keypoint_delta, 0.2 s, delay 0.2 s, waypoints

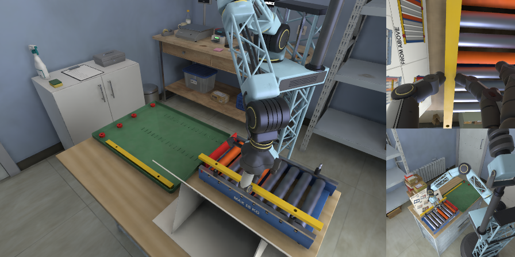R 190 578 473, 4 100 6, 66 -7 75, 16, tips 0 -22 175, 30 94 176, 0 17 177, -30 95 176. Base. Camera 715, 0 60 80, 100 0 0

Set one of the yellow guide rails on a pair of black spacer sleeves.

R500511500510500510491502489t500515494i500500500m500476489r500501499 B499500500
